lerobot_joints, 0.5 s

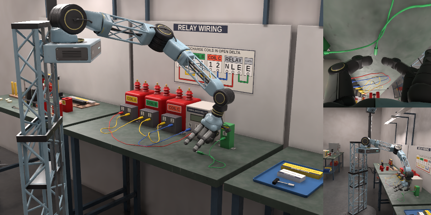R joints -35 99 -55 73 -93 -75 -86, 708 99 67, -30 20 -93, -68 -73 6, 22, tips 0 -24 158, 30 125 157, 0 21 160, -30 125 157. Torso joints 924. Base. Camera 459 -1898 763, 1 97 -24, 100 -1 0
{"j1.pos": -34.9, "j2.pos": 99.4, "j3.pos": -54.8, "j4.pos": 72.8, "j5.pos": -93.2, "j6.pos": -74.9, "j7.pos": -86.0, "grip.pos": 14, "thumb_x.pos": 0.0, "thumb_y.pos": -23.8, "thumb_z.pos": 158.2, "index_x.pos": 30.3, "index_y.pos": 124.5, "index_z.pos": 156.9, "middle_x.pos": 0.0, "middle_y.pos": 21.2, "middle_z.pos": 160.0, "ring_x.pos": -30.3, "ring_y.pos": 125.1, "ring_z.pos": 156.6, "t1.pos": 923.8, "forward.pos": 0.0, "left.pos": 0.0, "turn_left.pos": 0.0}

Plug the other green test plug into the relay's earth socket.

{"j1.pos": -35.0, "j2.pos": 103.1, "j3.pos": -52.4, "j4.pos": 69.5, "j5.pos": -91.7, "j6.pos": -71.8, "j7.pos": -85.1, "grip.pos": 14, "thumb_x.pos": 0.0, "thumb_y.pos": -23.9, "thumb_z.pos": 158.9, "index_x.pos": 30.3, "index_y.pos": 124.7, "index_z.pos": 157.6, "middle_x.pos": 0.0, "middle_y.pos": 21.0, "middle_z.pos": 159.9, "ring_x.pos": -30.3, "ring_y.pos": 125.0, "ring_z.pos": 156.7, "t1.pos": 923.9, "forward.pos": 0.0, "left.pos": 0.0, "turn_left.pos": 0.0}
